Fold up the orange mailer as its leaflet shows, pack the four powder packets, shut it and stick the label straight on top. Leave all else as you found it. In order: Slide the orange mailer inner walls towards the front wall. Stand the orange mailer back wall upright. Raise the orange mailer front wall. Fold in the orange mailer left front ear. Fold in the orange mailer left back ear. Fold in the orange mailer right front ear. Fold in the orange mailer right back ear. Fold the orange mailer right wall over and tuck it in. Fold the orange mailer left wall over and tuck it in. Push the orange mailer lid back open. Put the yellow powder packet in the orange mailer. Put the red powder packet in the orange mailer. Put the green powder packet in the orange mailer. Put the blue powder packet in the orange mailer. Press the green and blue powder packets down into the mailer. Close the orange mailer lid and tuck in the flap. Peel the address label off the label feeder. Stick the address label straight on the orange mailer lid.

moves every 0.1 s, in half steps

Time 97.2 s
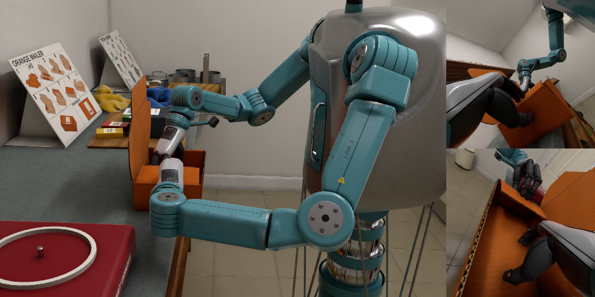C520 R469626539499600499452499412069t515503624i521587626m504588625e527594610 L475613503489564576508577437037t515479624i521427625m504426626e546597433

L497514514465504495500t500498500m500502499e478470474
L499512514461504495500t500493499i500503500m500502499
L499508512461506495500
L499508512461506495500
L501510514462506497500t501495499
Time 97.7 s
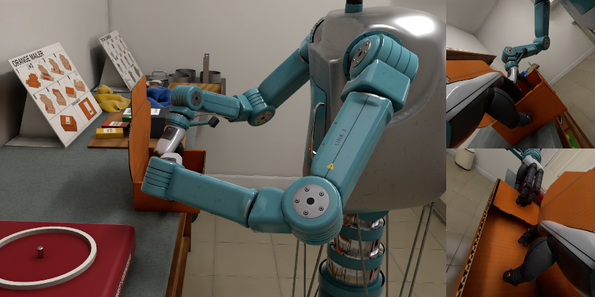C520 R468626539499600499452499412069t515503624i521587626m504588625e527594610 L475616504495586551507552415034t515477624i521428625m504427625e539589428

L501510514462506497500
L501510512462506497500
L501510512462506497500t501496500i500501500
L501510512460506497500
L501510512464506497500t502497500m500500501
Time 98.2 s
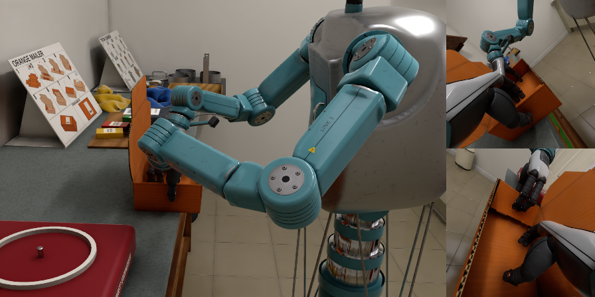C520 R468626539499600499452499412069t515503624i521587626m504588625e527594610 L475617505499598519503519402034t514478624i521429625m504428625e529582429

L501508508478504498500
L500508504490500499500t502497500i500499500
Lt501497500
Lt501498500
Lt501495499i500501500
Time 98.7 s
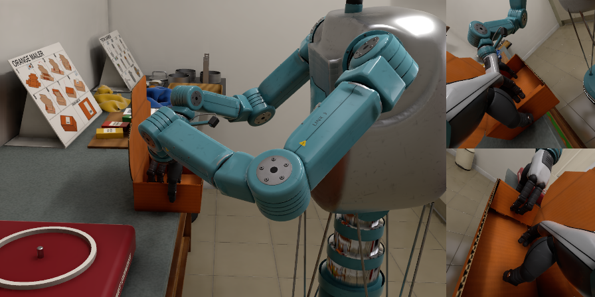C520 R468626539499600499452499412069t515503624i521587626m504588625e527594610 L475618506499600508502508400037t515479624i521427625m504427625e525580431

L502510500488502499500t501487497i500506499m500503499
L502514496476504498500t501486497i500507499
L500512496480502498500t502486497i500508498m500505499
L500508500492500499500i500508498m500505499
Lt501488497i499508498m500505499
